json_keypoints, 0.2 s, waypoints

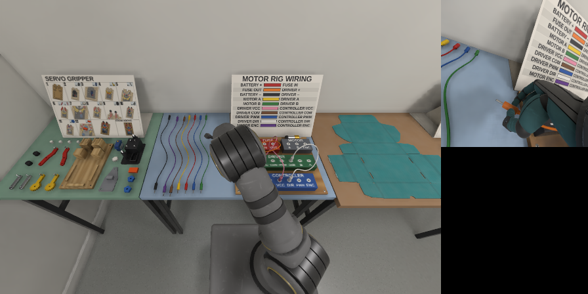R 556 139 34, 16 25 -96, 85 -53 0, 2, tips 16 27 90, 16 46 92, 5 37 53. Base. Head 0 52. Camera 15 160 703, 62 0 -79, 0 -100 0
{"arm": {"points": [536.8, 109.0, 148.9, 546.5, 144.6, 34.2, 564.8, 133.0, 34.2], "thumb": [15.8, 27.3, 90.3], "index": [15.6, 45.6, 91.6], "middle": [5.5, 37.5, 53.0]}, "base": [0.0, 0.0, 0.000], "head": [-0.001, 0.907]}

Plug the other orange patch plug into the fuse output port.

{"arm": {"points": [536.7, 108.8, 198.9, 547.2, 144.1, 84.2, 564.1, 133.4, 84.2], "thumb": [17.8, 47.3, 78.3], "index": [19.6, 28.6, 79.6], "middle": [5.5, 36.5, 53.6]}, "base": [-0.2, -0.8, 0.000]}
